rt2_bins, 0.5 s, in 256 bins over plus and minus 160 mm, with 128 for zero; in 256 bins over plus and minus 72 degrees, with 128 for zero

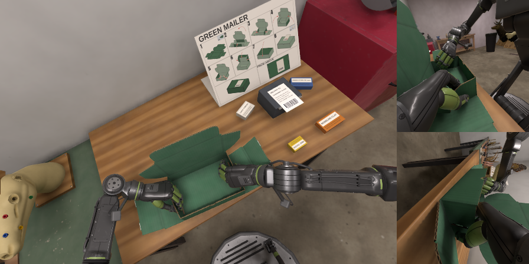R 450 -119 31, 72 -5 -69, 2 100 -4, 17, tips 16 30 124, 21 64 126, 4 62 125, -13 62 121, -29 61 109. L 410 113 29, -54 -19 -82, 6 96 -27, 0, tips 18 -43 124, 19 -56 125, 4 -52 125, -13 -47 121, -28 -50 110. Base. Camera 263 -31 729, 48 -6 -88, -42 -89 -17

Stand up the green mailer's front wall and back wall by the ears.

0 119 127 165 132 144 126 187 127 129 128 128 128 128 128 128 128 128 131 128 129 131 128 128 128 128 128 129 128 255 128 128 128 128 128 128 128 128 128 128 128 128 128 128 128 128 128 128
